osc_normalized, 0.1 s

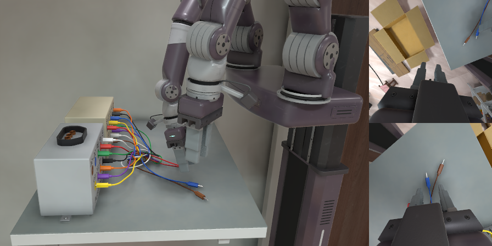R 317 55 76, -24 14 -96, 54 84 -1, 41. L 371 309 236, 3 -4 -100, -72 -69 1, 25. Base. Camera 561 895 524, -25 -91 -34, -97 25 4

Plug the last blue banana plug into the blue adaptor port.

[-0.005, -0.007, -0.049, 0.000, 0.000, 0.000, 0.12, 0.000, 0.000, 0.000, 0.000, 0.000, 0.000, 0.47, 0.000, 0.000, 0.000]
